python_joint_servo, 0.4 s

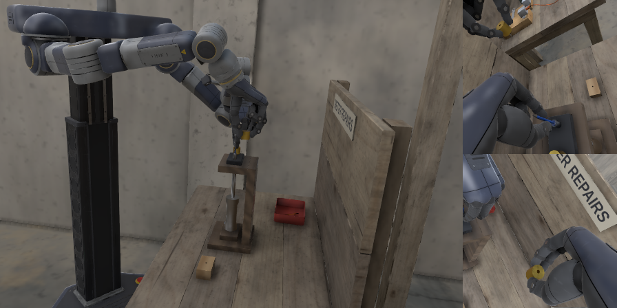R joints -1 94 -74 30 104 -74 -44, 646 57 412, 0 0 -100, 29 96 0, 14, tips 16 32 124, 23 61 125, 6 61 125, -10 43 56, -22 42 51. L joints 43 54 -55 103 52 -89 4, 513 161 334, -1 0 -100, -86 52 0, 0, tips 15 -36 124, 16 -55 125, 6 -44 71, -10 -41 62, -21 -39 57. Torso joints 662. Base. Camera 1285 -613 642, -68 67 -30, 68 73 6
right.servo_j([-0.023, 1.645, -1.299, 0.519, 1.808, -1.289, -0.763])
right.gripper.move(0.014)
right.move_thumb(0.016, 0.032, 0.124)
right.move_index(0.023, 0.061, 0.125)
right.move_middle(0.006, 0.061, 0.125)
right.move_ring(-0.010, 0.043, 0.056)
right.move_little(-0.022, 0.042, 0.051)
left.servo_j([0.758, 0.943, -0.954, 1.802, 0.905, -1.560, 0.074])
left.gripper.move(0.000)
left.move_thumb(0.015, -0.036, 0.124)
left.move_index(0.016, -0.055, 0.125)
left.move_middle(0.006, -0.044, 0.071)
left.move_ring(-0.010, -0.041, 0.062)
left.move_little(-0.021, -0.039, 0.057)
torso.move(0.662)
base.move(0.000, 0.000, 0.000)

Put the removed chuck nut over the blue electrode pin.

right.gripper.move(0.000)
right.move_thumb(0.016, 0.049, 0.119)
right.move_index(0.022, 0.055, 0.123)
right.move_middle(0.006, 0.051, 0.121)
right.move_little(-0.021, 0.042, 0.051)
left.gripper.move(0.005)
left.move_thumb(0.015, -0.033, 0.124)
left.move_index(0.015, -0.061, 0.125)
left.move_middle(0.006, -0.044, 0.072)
left.move_ring(-0.010, -0.041, 0.064)
left.move_little(-0.021, -0.039, 0.058)
